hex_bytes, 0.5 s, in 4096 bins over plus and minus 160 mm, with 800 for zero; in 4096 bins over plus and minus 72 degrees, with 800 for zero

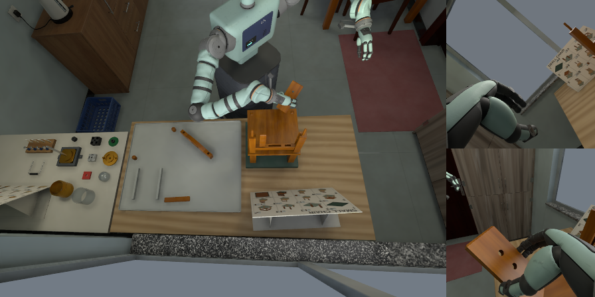R 197 920 610, 43 71 55, 76 5 -65, 51, tips 12 5 104, 18 69 106, 3 69 105. L 518 855 756, 9 86 -50, -8 51 86, 33, tips 12 -17 105, 18 -62 105, 3 -62 105. Base. Camera 2007, -11 92 37, 99 12 0

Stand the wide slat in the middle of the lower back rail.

92DC7FAD684E8927618B4800800800800800800800800800D4F5629D98A49DFA8B977800800800800800800800800800800800800
